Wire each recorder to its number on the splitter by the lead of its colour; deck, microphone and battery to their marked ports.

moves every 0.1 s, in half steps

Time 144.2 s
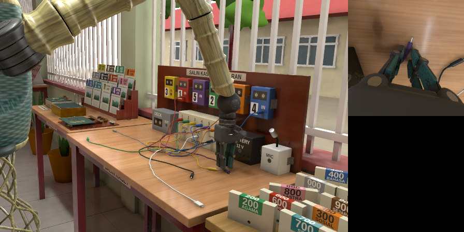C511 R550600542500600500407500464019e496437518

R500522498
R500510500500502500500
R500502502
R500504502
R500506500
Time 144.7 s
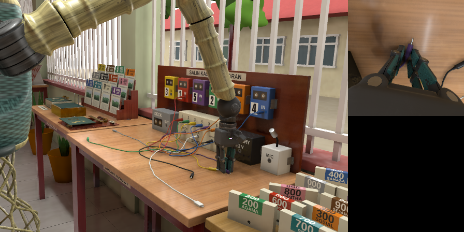C511 R550603542500600500406500465019e497440519

R500504500
R500502500500500500490
R500502500500500500481
hold
hold
hold
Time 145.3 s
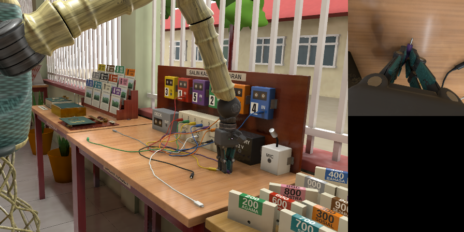C511 R550603542500600500406500465010e497441519

hold
R498488500e498492490
R498472502500496500500
R494444511500486500500
R485420519500474500500
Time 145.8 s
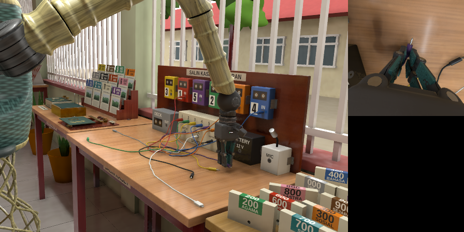C511 R549595544500600500409500458010e495436517

R467410523500466500500
R453410522498464500500
R445410521498462500500e452424477
R441412522500462500500e451426469
R439414522500462502500
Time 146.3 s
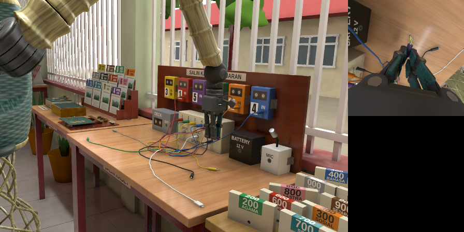C511 R536571549501600500429501430010e482416511

R439418524498462502500
R444424533498462500500
R448432541500460500500
R453444550500462502500
R459452559500462502500e480480491
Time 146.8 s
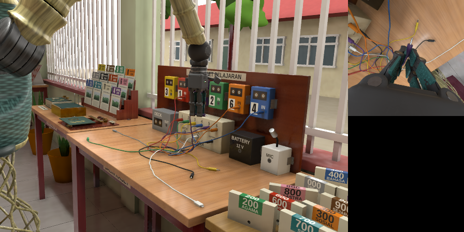C511 R523554558501600500455500410010e469402507

R464462568500462502500e490490500
R469468576500462500500e493498509
R473478583500464500500
R476484589502464500500
R481492596502462500500
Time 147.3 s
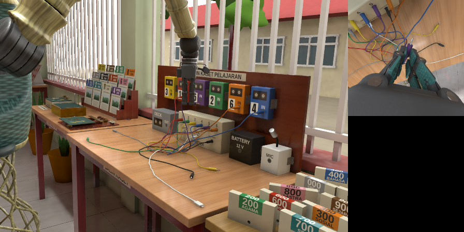C511 R514546582501600499493499400010e467402512

R481498600502462500500
R484500606502462500500
R487502607502462500500
R487504607502462500500e520544549
R488504605502462500500e520546549
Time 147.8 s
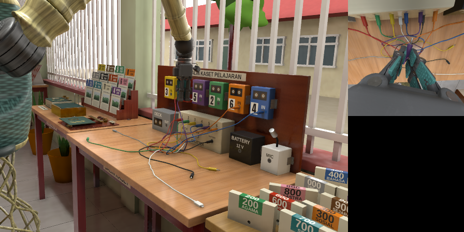C511 R510546611501600500529499404010e470411526

R499506599502462500500e522550549
R512510591502464500500e526556547
R534518572502468500500
R549520553502472500500
R546514535502482500500
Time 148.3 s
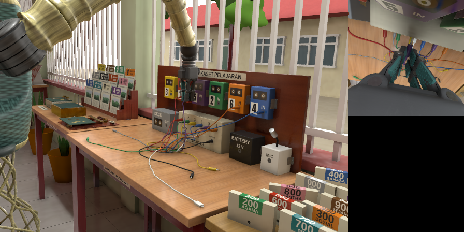C511 R517550631500600500557500418010e477426537

R532506521
R512500510
hold
hold
hold
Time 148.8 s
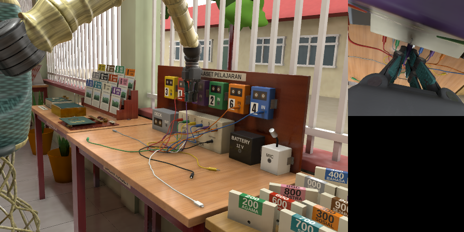C511 R520551633501600501558500418010e479430539

hold
hold
hold
hold
R500500500
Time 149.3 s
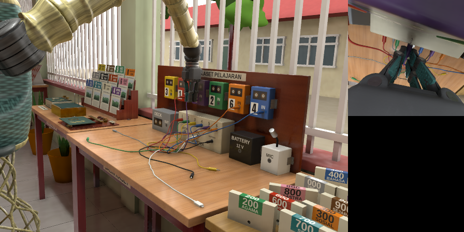C511 R520551633501600501558500418010e479430539

hold
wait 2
R502498502
R510498511
R517500516
R514502514
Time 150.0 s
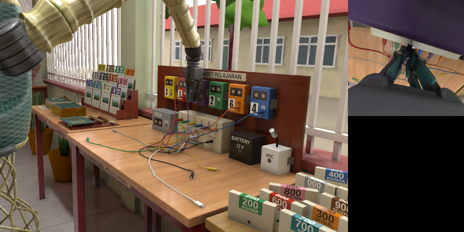C511 R522550635501600500557500418010e479432540

R512500510500498500500
R511498508
R513500508
R514500510
R514500510
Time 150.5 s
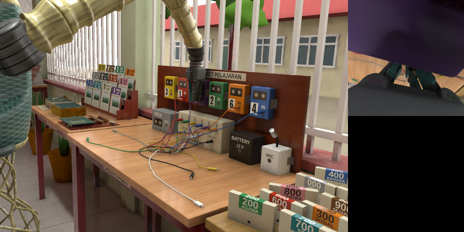C511 R525551637500600500558500419010e480435542

R516500510
R518500511
R518500511
R516500510502500498500
R504500501502500498500
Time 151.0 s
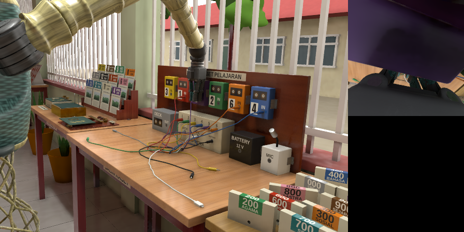C511 R526550638499600499558500419010e481437543

R497500496
R495500495500500500500
hold
hold
R498498498500500500500
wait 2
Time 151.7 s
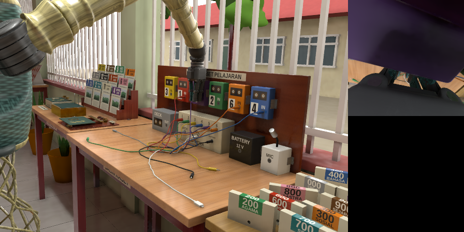C511 R526550638500600500558500419010e480435542

R498498498
R498498500
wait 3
R498498498500500500515
hold
hold
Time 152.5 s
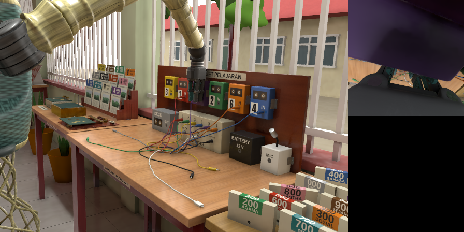C511 R525550638500600500558500419025e480435543

R500500500
R500500500
R495490497
R486476490
R466464477500494500500
R444460464500484500534
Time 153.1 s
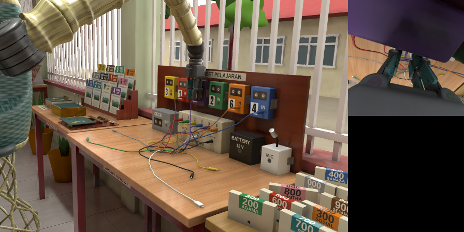C511 R522546635500600500560500420025e479430540

R419474464500478500500
R402496471498474500500e478454475
R395522486498474500500e477472496
R397536500500474500500e478484512
R398542506500476500500e477492522
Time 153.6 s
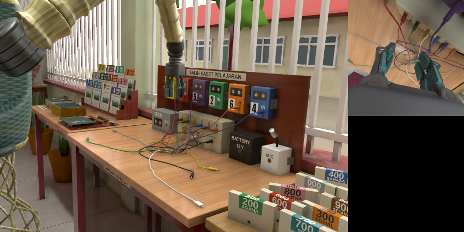C511 R497547630500600500576500435059e472419536

R397542504498476500500
R397542504498476500500
R398542506500474500500
R398542506500474502500
R397542504500476502500e473506535
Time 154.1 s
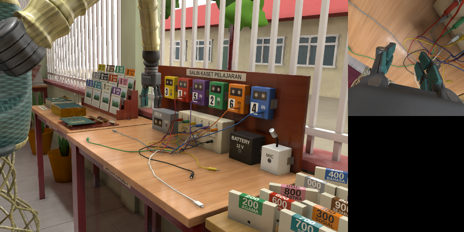C511 R469559631501600499589499455059e464418545

R397542504500476500500e469508537
R397542504500476500500e466508542
R400542506500476502500e462510544
R400542506500476502500e459512547
R399542504500476500500e455514548
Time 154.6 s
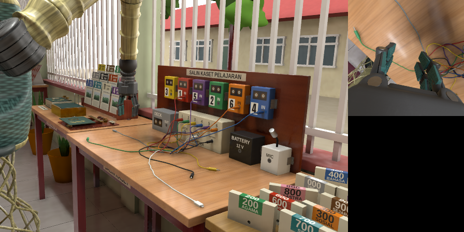C511 R442571632501600499597499477059e453421557

R397542504500476500500
R395542504500474502500
R399542504502474502500
R399544504502476500500
R399544504500476500500
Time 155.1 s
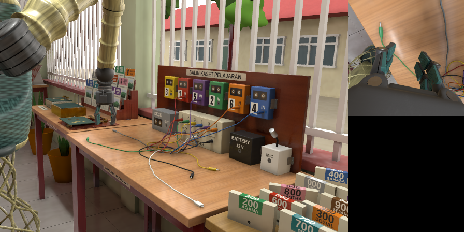C511 R414583633501600500600499500059e437425571

R405544503500476500500
R419542503500480502500e456530539
R443534499500486502500e472526529
R467522499500490500500
R484510501
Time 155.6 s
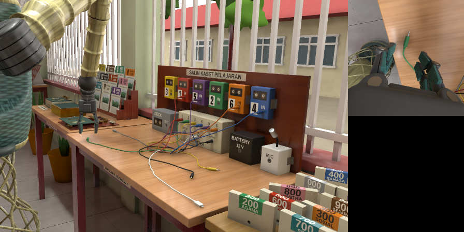C511 R396593634501600500599499517059e425432580

hold
hold
hold
hold
hold
R500502500
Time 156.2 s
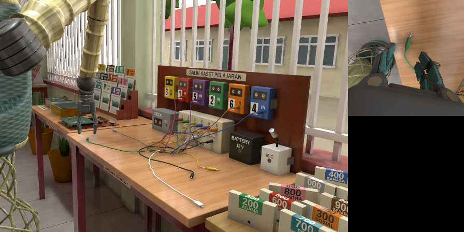C511 R395593634501600500599499517059e424432581

R502502500
hold
hold
hold
R498508500500500500464
R498518500
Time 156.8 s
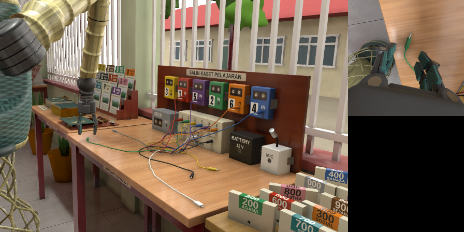C511 R395595634501600500599499517050e424433581

R498532498500500502500e512528512
R500540498e525538514
R502536500e522536513
R500524500e515526508
R498514498e515518504
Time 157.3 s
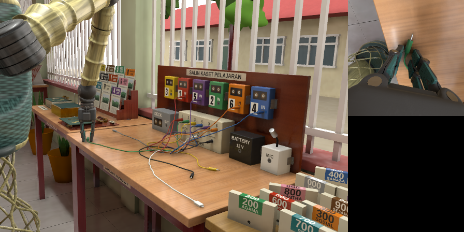C511 R395603634500600500599500517023e429441584

R498508500e514512502
R500504500
hold
R500502500500500500477
hold
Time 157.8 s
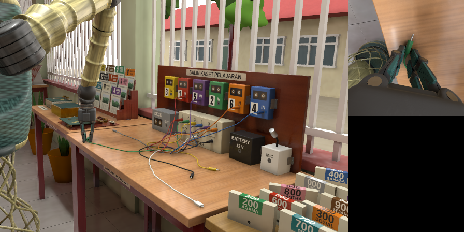C511 R395604634500600500599500517011e430442585

hold
hold
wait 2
R500488500
R502472500500502500500
R514446496500508500500
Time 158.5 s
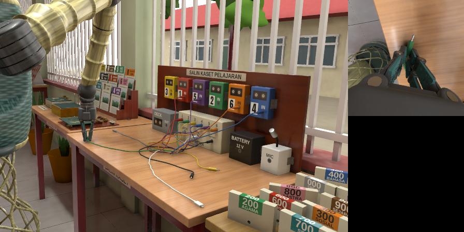C511 R395601634500600500599500517010e431440583

R531430491500514500500
R558432485500520500500e550452448
R580446479500522502500e564460441
R593460475500522502500e564468443
R599464472498522500500e562472442
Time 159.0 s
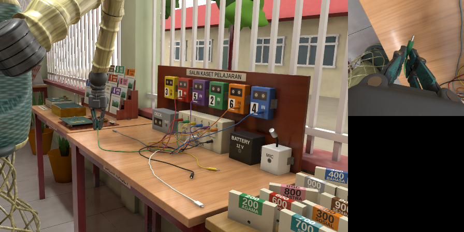C511 R412586629499600501600501499010e443428569

R599466470498522498500e558474442
R599466472500522498500e555476441
R597466473500520500500
R597468473500520500500
R597466473500522498500
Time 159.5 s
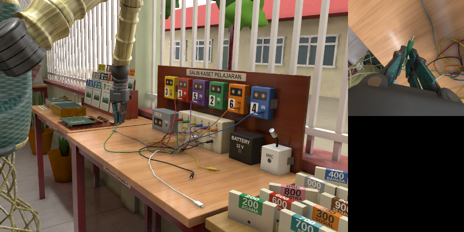C511 R439576622499600501598501479010e459422553

R597466473498522498500
R597466475498520500500e549490436
R599468472500520500500e548492434
R601468472500522498500e543492437
R599466472500522498500
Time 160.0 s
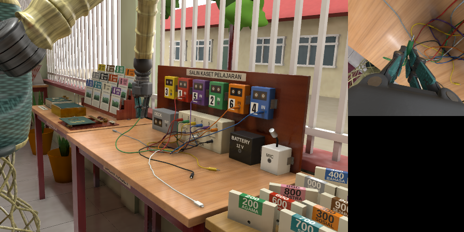C511 R466567614499600501591501460010e472419535

R597466475500522498500
R597466475500522498500
R599466472500522500500e530498445
R597466473500520500500e532502444
R599468472500520498500e526504449
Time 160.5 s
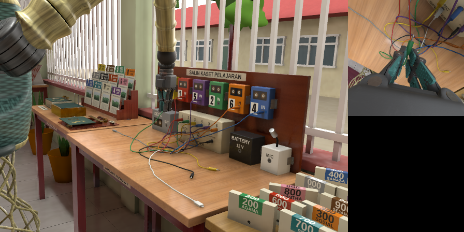C511 R493558606500600501581501442010e481418519

R597468473500522498500
R597466475498522498500
R598466477498520500500
R601474484500522500500e522516474
R602486494500524498500e525524490
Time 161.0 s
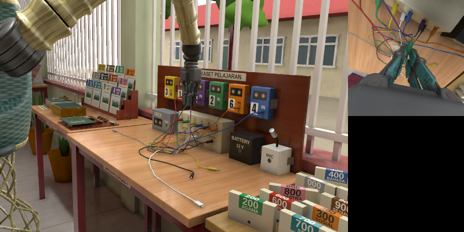C511 R520549600500600501568501427010e487420509

R588502517500520498500
R566514534500516498500
R544514534500510498500
R528506524
R512500510
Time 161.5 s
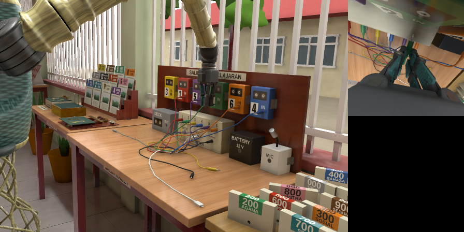C511 R537551606500600500558500419010e491429515

hold
hold
hold
hold
hold
R498498500
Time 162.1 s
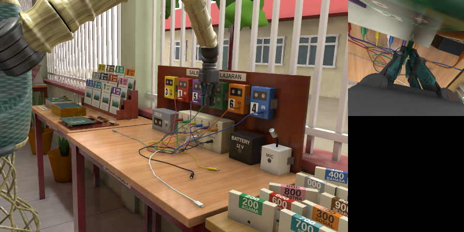C511 R537551606500600501558500419010e491429515

hold
hold
hold
R503500506
R510498513
R515498516
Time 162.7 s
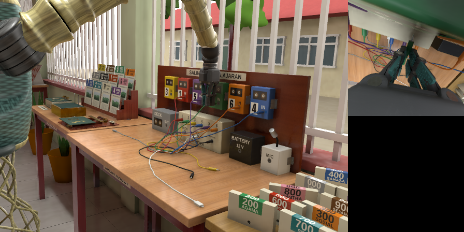C511 R538551608500600500558500419010e491430516

R514498512
R511500508
R511498508500500500500
R514498510
R514502512
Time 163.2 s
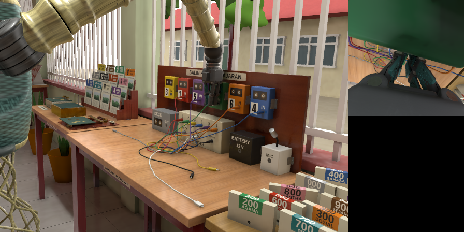C511 R542551610500600500558500419010e492432519

R514500512500500500500
R516500512
R518500513
R518500513
R513500508502500498500
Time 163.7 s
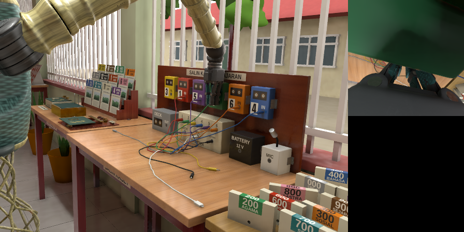C511 R543550611498600499558500419010e493435521

R500500500502500498500
R495500497
R493500497
hold
hold
R498498500500500500500
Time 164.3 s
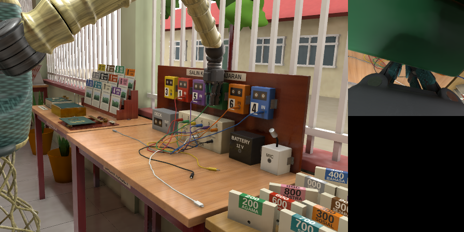C511 R543551611500600500558500418010e492433520

hold
hold
hold
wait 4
R498498500500500500515
hold
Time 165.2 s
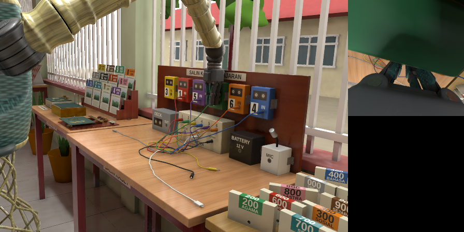C511 R543551611499600500558500419015e492433520

hold
hold
R498498500
R493488495
R484474488498504502500
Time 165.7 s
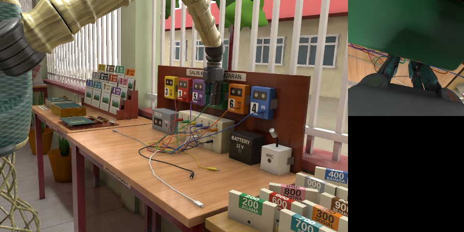C511 R542549610499600500558500418025e492432519

R464462475498512502500
R447462458500520500500
R443482436500526498500
R451506421500532500500e478450451
R470534412498534502500e491470453
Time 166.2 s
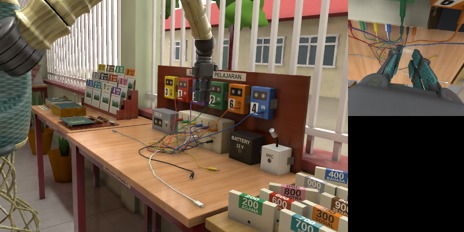C511 R529545595499600500537500407025e485418510

R488552409498532502500e498484464
R494558408498532500500e501490469
R494556412500532500500e502492475
R495560414500530500500e503498483
R499564417498530500535e507504491
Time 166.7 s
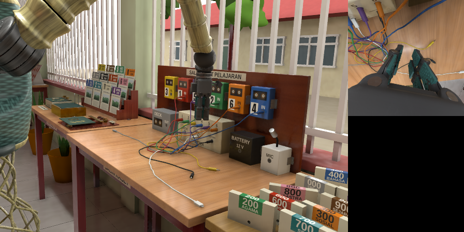C511 R528562570499600501509501400025e485415501

R504570422498532500500e512514498
R509576428498532500500e517522505
R512582435498532498500e522534513
R515584443498532498500e527540518
R514578447500528500500e525538516
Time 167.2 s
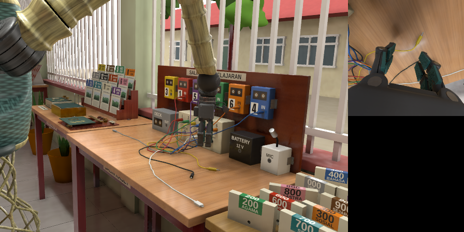C511 R532583552499600500478500402060e491423503

R508566450500524500500e520534513
R500544460500518498500e513522506
R496522474500510498500e507510503
R496508488
R498502498500502500500
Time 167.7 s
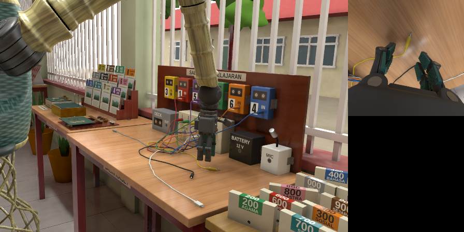C511 R532592544500600500467500405060e494428504

hold
hold
R500506502500504500463
R503518504500508500500
R503534504500510500500
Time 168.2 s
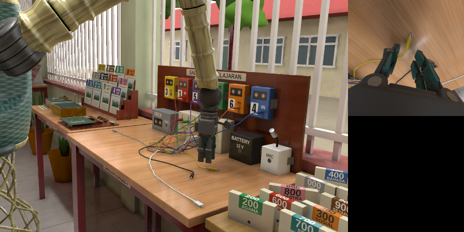C511 R532595545499600500463500407027e495429505

R503544504500512498500
R500540502500510498500
R498528502500506500500
R498516500
R500508498
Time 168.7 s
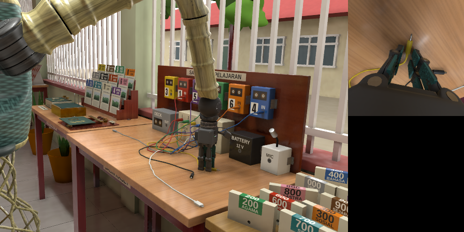C511 R533603545500600500457500410023e498436511

R500502500
R500502502500500500490
R500502502500500500476
hold
hold
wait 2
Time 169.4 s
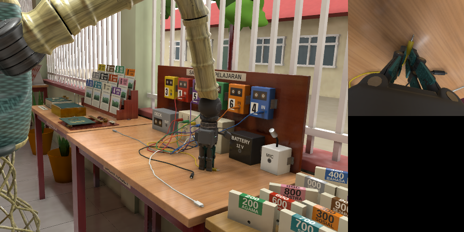C511 R533604545500600500457500410010e498436511

R498488500
R498470502500498500500
R494446513500492500500
R484428525500486500500e473450484
R469424545500484500500e465446495
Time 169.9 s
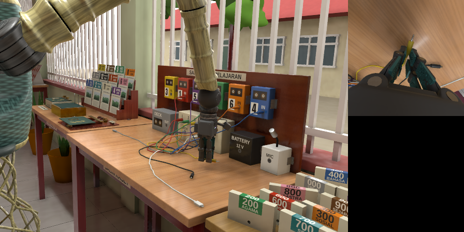C511 R531593548500600500463500407010e494429508

R455428562500482500500e459450512
R448436569498480500500e457456523
R442442572498480500500
R443448576500482502500
R445450577500482502500
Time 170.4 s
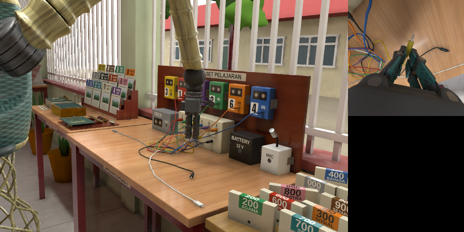C511 R518576566500600500479500402010e482416515

R448456581500482502500
R449460587502482500500e472484527
R452462591502480500500
R453464590500480502500
R456468592500482502500
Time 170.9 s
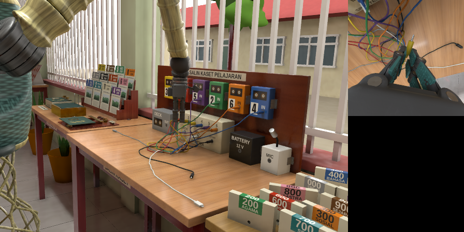C511 R505566587500600500495500400010e473412524

R456472594500482500500
R456474596502480500500e482508541
R458476596502482500500e488514538
R462478595500482502500e486518543
R463478597500482502500e485520545
